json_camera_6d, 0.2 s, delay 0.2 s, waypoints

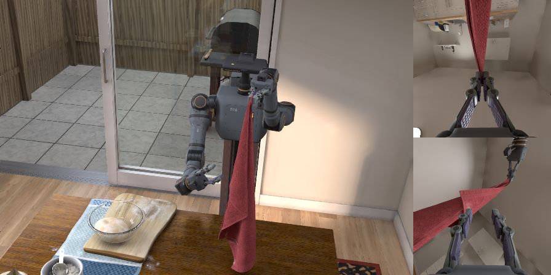R 35 141 1843, 59 -32 -74, -63 -76 -16, 43. L 162 -137 1606, -36 45 -82, 93 20 -30, 2. Camera 1376, 4 -89 -46
{"right": {"position": [0.035, 0.141, 1.843], "rotation": [0.513, -0.561, 0.649, -0.626, -0.762, -0.164], "gripper": 0.043}, "left": {"position": [0.162, -0.137, 1.606], "rotation": [-0.028, 0.873, 0.487, 0.934, 0.197, -0.299], "gripper": 0.002}}

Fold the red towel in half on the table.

{"right": {"position": [0.061, 0.156, 1.855], "rotation": [0.712, -0.298, 0.635, -0.460, -0.882, 0.102], "gripper": 0.043}, "left": {"position": [0.161, -0.138, 1.606], "rotation": [-0.028, 0.871, 0.490, 0.929, 0.204, -0.309], "gripper": 0.000}}
